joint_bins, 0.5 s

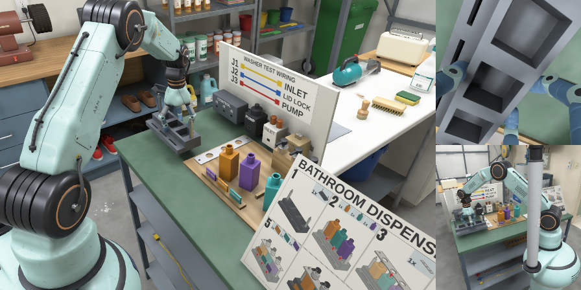R joints -22 43 79 -2 55 37, 545 228 73, -2 0 -100, 97 -24 -2, 60, tips 0 -54 147, 22 19 144, -24 19 145. Torso joints 319. Base. Camera -121 -491 679, 63 51 -59, 63 -78 1

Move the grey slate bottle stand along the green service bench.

128 130 129 128 125 128 81 128 128 128 128 128 128 128 128 128 128 128 128 128
